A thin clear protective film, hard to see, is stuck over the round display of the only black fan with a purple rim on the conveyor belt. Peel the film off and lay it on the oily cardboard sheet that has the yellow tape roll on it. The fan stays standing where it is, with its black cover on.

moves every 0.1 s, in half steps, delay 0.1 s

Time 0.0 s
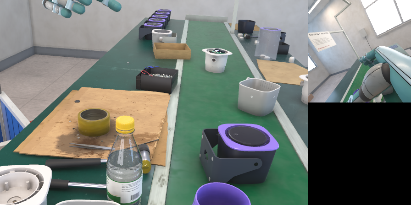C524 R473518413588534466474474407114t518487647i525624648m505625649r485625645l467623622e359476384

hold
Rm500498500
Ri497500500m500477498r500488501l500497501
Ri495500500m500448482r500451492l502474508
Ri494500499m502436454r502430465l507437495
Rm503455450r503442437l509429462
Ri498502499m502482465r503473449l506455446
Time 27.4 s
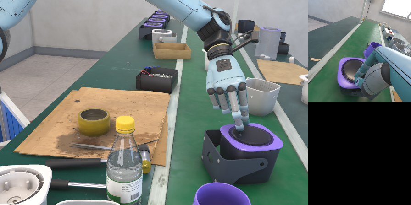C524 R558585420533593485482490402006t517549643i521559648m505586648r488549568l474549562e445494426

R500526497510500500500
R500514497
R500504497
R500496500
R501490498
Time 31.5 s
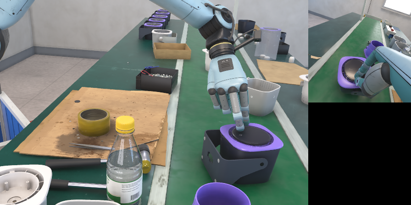C524 R558585420532594490483495402006t517549643i521559649m506586647r488549568l474549562e445494425

Rm498494503
R498538499507500500500m497493503
R498542499
R498544499510502500500
R500548500510502500500
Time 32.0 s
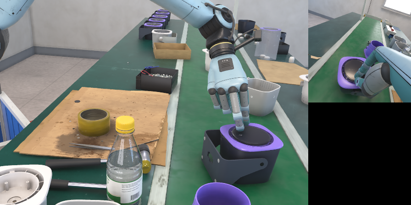C524 R558585419531594490483496402006t517549644i521559648m505585648r488549568l474549562e445493425

R499552502m500500501
R499554502m500501503
Rm499501504
Rm498497504
Rm498493503
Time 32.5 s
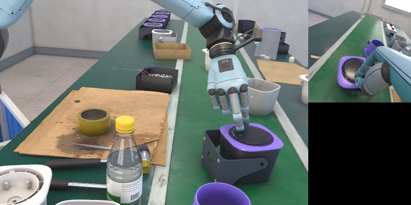C524 R558585420532595492482497402006t517549643i521559649m506586647r488549568l474549562e445493424

Rm497490503
Rm497488502
hold
Rm501512504
Rm504521506
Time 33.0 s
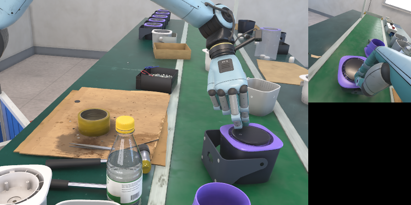C524 R558585420532594493482499402000t517550643i521559649m504571645r488549568l474549562e445493424

Rm506522507
Rm507522506
Rm504522506
Rm498522506
Rm494523505
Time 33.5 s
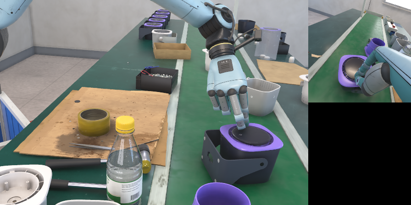C524 R558586420533594494482500402000t517551642i521561649m509579645r488549568l474549562e444493424

R498540499492500501500
R498532503481500498500
R495524506471500496500
R495516506465498494500
R496512505470488493500
